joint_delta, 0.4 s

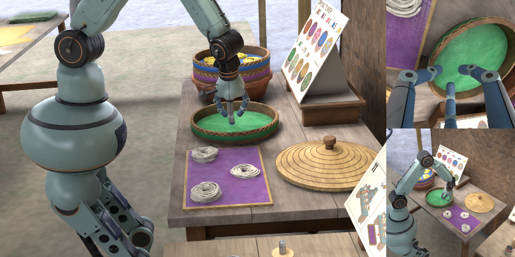R joints 16 30 113 32 38 -128, 429 -55 92, 2 30 -95, 8 95 30, 34, tips 0 -25 146, 21 13 147, -22 13 147. Torso joints 287. Base. Camera 387 -1579 690, -5 92 -38, 100 2 -8

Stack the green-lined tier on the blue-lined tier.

R526522491500493471501t500500500i500500500m500500500
